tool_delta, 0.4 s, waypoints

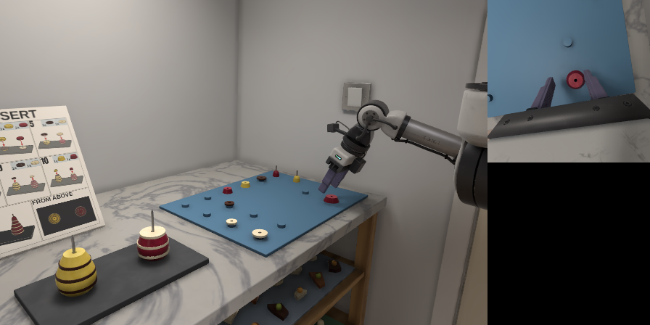R 241 297 902, -33 90 29, 68 1 73, 56. Base. Camera 352, 0 25 97, 100 -2 0

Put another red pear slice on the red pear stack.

R495512509500501500500 B500501500
